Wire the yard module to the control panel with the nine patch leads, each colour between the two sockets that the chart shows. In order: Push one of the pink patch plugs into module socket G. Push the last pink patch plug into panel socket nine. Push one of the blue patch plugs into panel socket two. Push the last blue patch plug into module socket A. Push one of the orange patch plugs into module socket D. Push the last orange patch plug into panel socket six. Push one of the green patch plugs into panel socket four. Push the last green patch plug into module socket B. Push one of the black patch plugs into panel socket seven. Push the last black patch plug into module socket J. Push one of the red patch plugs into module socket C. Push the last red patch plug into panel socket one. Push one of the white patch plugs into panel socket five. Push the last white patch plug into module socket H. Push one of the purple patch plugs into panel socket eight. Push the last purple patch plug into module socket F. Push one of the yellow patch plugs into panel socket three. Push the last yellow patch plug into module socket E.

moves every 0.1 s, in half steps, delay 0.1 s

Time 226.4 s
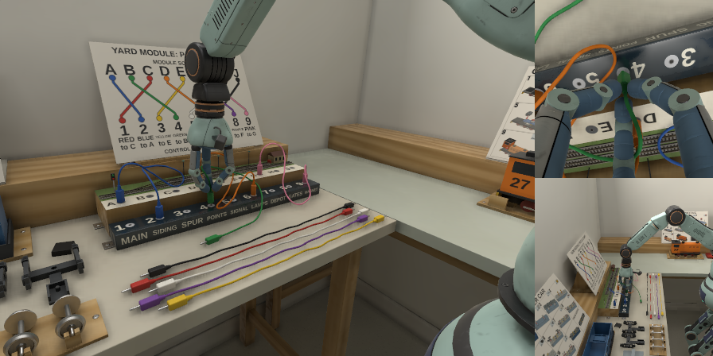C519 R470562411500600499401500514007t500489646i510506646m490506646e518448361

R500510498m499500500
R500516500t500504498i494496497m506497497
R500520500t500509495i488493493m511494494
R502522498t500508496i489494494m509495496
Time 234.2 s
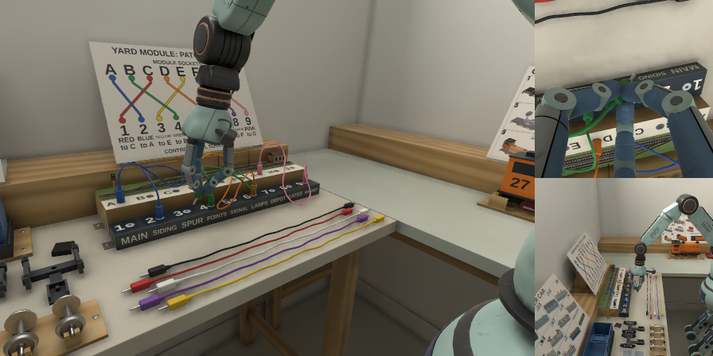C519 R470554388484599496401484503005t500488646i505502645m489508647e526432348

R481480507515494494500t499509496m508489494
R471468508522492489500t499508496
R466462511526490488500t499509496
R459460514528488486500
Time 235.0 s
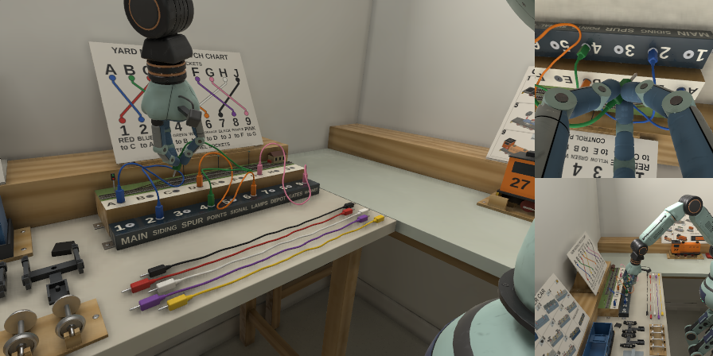C519 R456542394498596528401502486005t500488646i505502645m489507647e520431340

R453494517530488486500t499511494
R453500517530486486500t499511494m511487491
R455504517530488486500t499511494m511487492
R457518516528488488500t499511494
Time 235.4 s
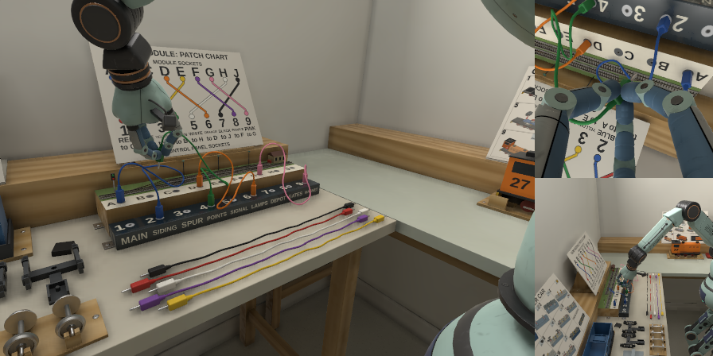C519 R445541399505586552404519478005t500488646i505502645m489508646e509439338

R461534514526488488500
R474550508522492491500
R488560502515494494500
R498554502t499509495m509488493
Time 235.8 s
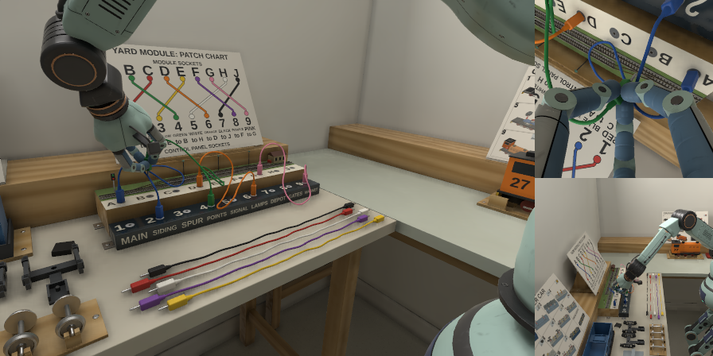C519 R439549401507577564407529475005t500488646i505502645m489508646e501446338

R500542500t499508496i501500500m507490494
R502524500t500506497i495498497m508494495
hold
hold
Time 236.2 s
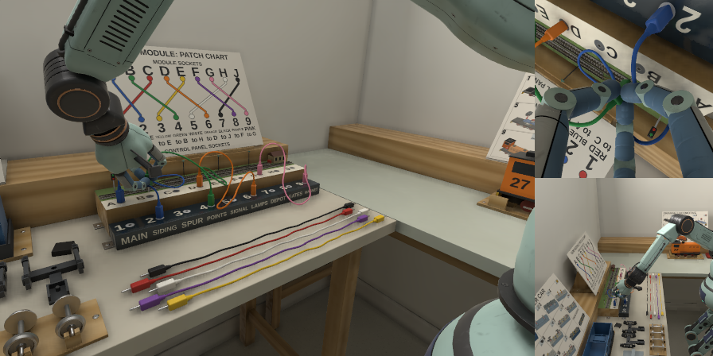C519 R439556401507575565408530475004t500488646i504502644m489508646e497452339

hold
R498506502
R497514504
hold
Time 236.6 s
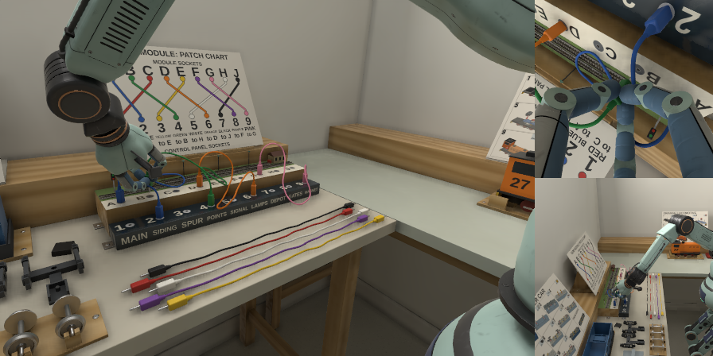C519 R439557401507575565408530475004t500488646i503502643m489508646e497452339

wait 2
R500500500
hold
R500502500500500502500
R498504500498500502500
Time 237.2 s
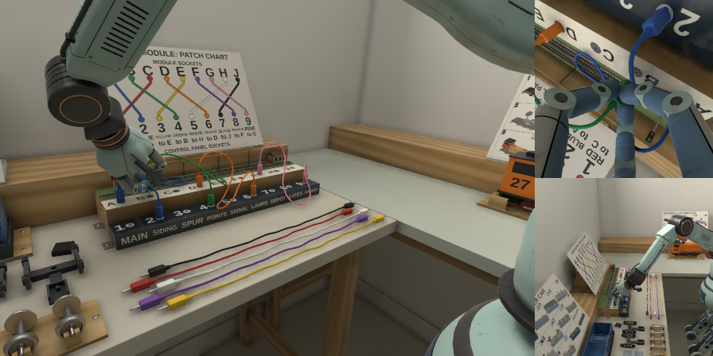C519 R439558402506576565408529475004t500488646i503502643m489508646e497453339

R498504502498500502500
R497504504
R499504504
R499504504
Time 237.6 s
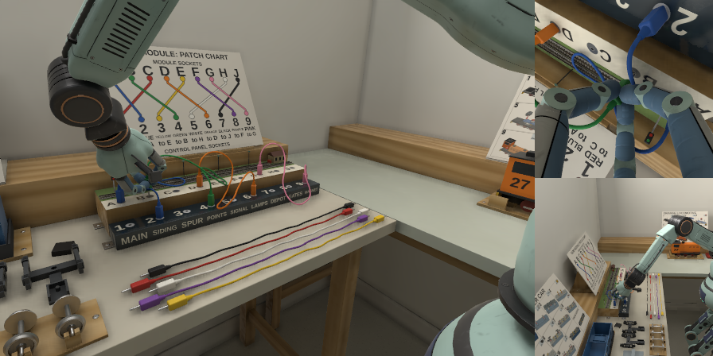C519 R438559402505576564407528475004t500488646i504502643m489508646e497454340

R500506502
R500510502
R500512502
R500512502t500508496i496498497m510492494
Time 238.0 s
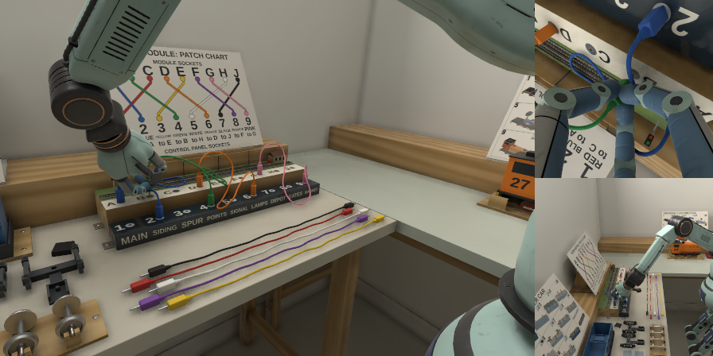C519 R438560402505576565407528475004t500488646i503502643m489508646e496454340

Rt500509496i495497497m512492494
Rt500510496i494497497m512492493
hold
hold
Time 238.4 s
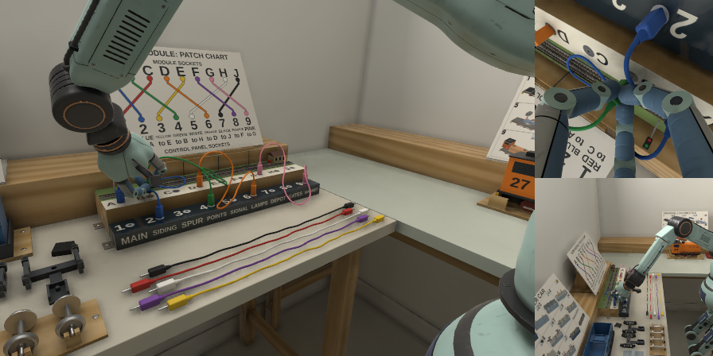C519 R438560402505576565407528475003t500488646i503501643m489508646e496455340

R500502500
R500498500498500500500t500507496i497498498m510493494
R501494504486500502500t500502498i504502501m504496497
R503490509471500502500t500496500i510506503m498499500
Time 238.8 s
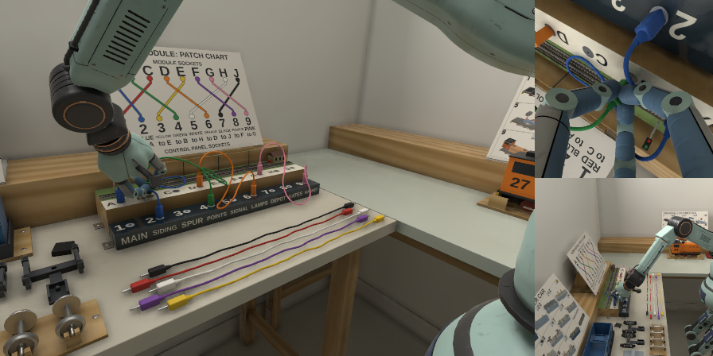C519 R438560402506578563407528474004t500488646i503502643m489509646e497454341

R502486510463500502500t500495500i511507503m496500500
R500484510461498504500t500496501i509505503m495500501
R500486510461498504500m496500500
R500488510463500502500t500499500m498500500
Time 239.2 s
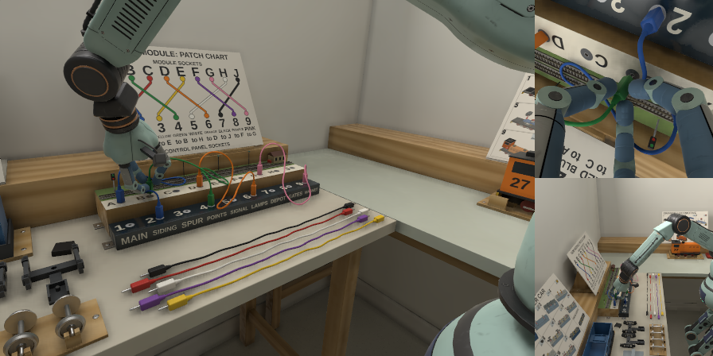C519 R439558404504590543407519468016t500483646i513508646m486509646e501452345

R500490510463500502500m500499500
R500490510461498504500t500506500i496497500m504498500
R501492508461498504500t500505500
R501494506465498503500t500505500i495497500m504498500
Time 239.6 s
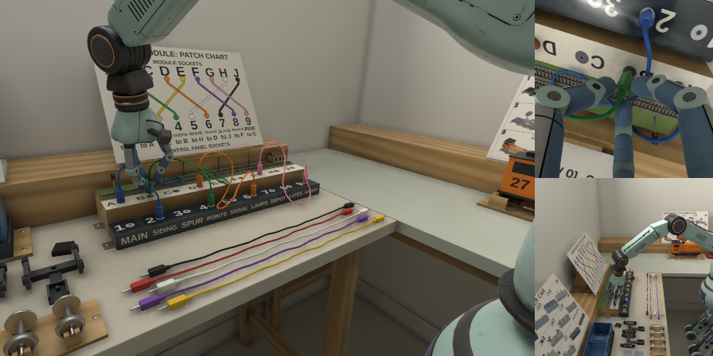C519 R438556405502599517407508464017t500484647i514508647m485508647e503456352

R499498504477500503500t500502499i497499499m502499499
R500502500t500506497i493496496m507496496
R502508500t500502499i496498498m503498499
R500512500t500506498i492496496m507496497
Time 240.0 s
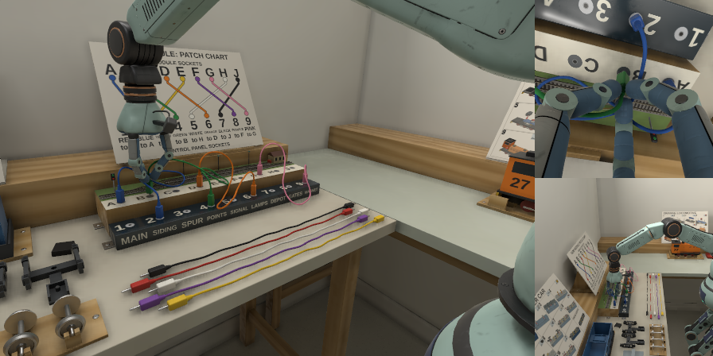C519 R438555405500600499407500463003t500490645i507504645m491505645e503461357

R500514500t500509496i489494493m511494494
R500518498t500510495i487493492m513493492
R500522498t500510495
R500526498
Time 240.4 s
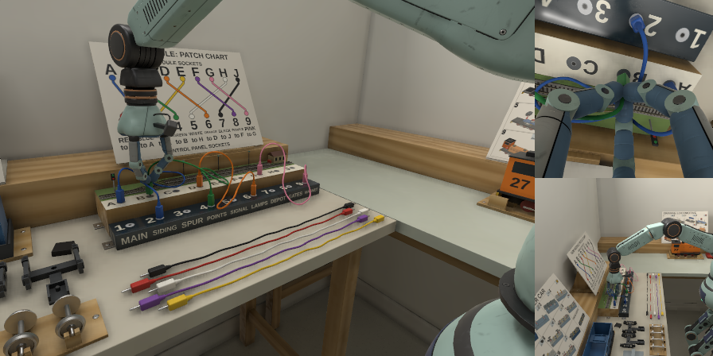C519 R438557405500600499407499463001t500491645i506503644m492505645e503461358

R502526500
R502520500t500510495i487493492
hold
hold
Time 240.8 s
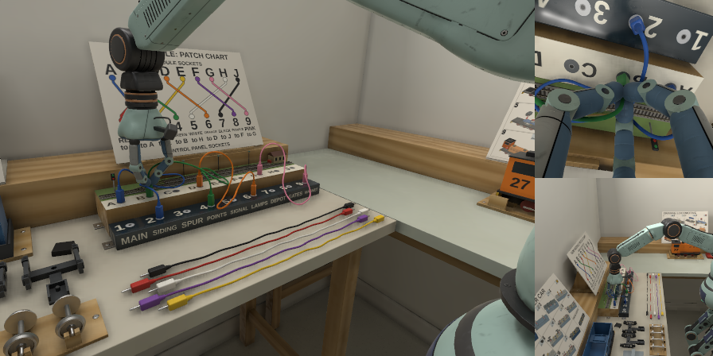C519 R438558405499600500407499463000t500492645i506504644m493505644e503462358

R500510500t500509495
R500500500t500504497i493496496m507496496
R500492500t500496500i503502500m498501500
R502480500t500491501i509506502m492504502
R505456497497504504500t500490502i510506502m491505502
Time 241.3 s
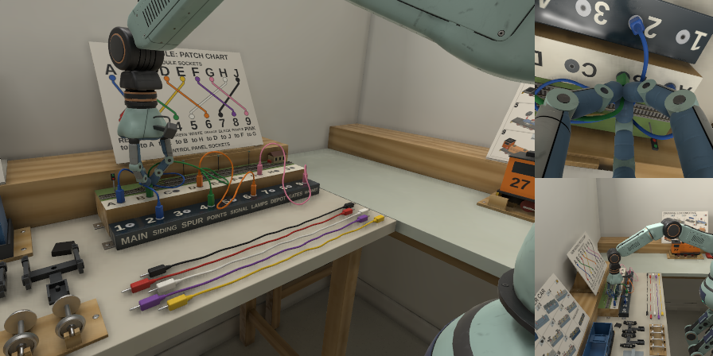C519 R438558405500600499407500463002t500490645i507504645m492505645e503462357

R507442491493512507500t500493501m493504502
R515444480487518508500t500498501i503502501
R523458469480522511500
R528478464478526513500
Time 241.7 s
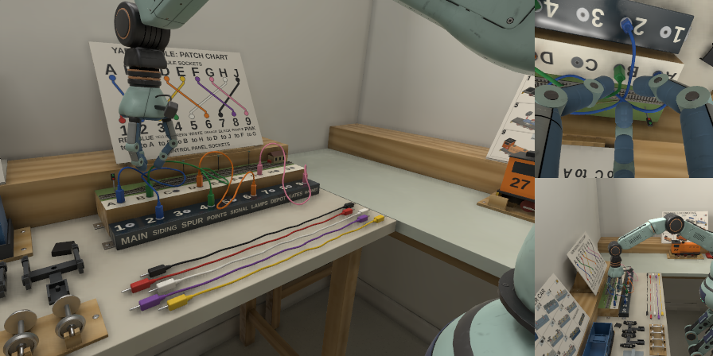C519 R440547403495600494405494471022t500481646i516509646m484510647e507454356

R530494460478528513500
R531502458478528513500
R531506456478528513500
R533508455478526513500
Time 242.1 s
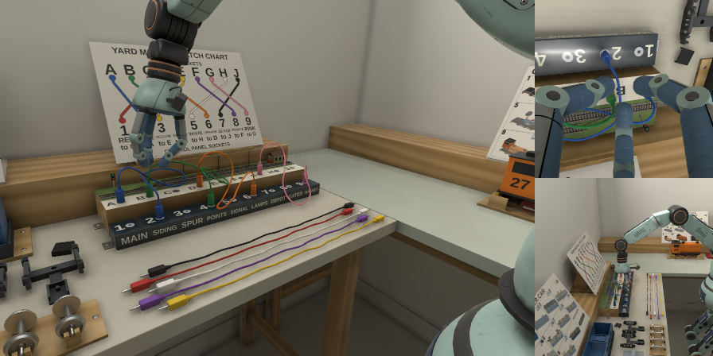C519 R447544392481596479402480496021t500481647i516510647m484510647e517442354

R536508453478526513500
R536508449476528512500
R538512449476528510500
R538526449478524511500
